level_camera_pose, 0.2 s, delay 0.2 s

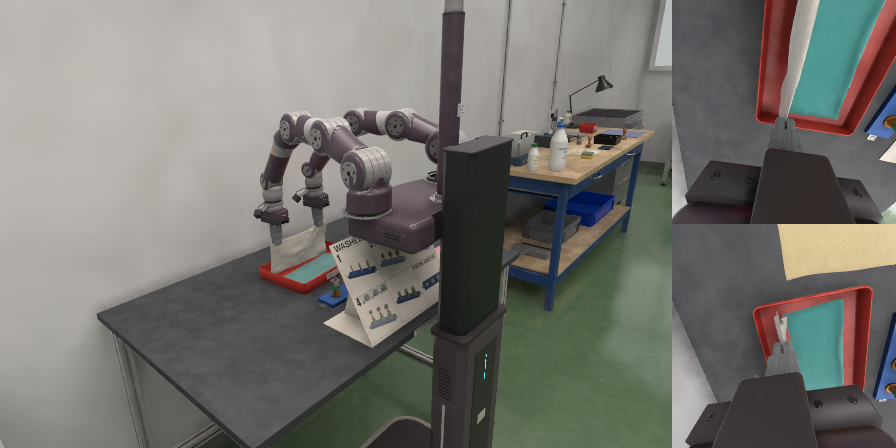R -93 621 1721, 6 100 6, 78 -1 -63, 2. L -235 620 1543, 0 100 0, 78 0 -63, 2. Base. Camera 761, -1 34 94, 100 4 0
R477655680506600506578499437002 L441655636500600500578500437002 B500500500

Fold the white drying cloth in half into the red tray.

R481661677505600506578500437003 L445660633500600500578500437003
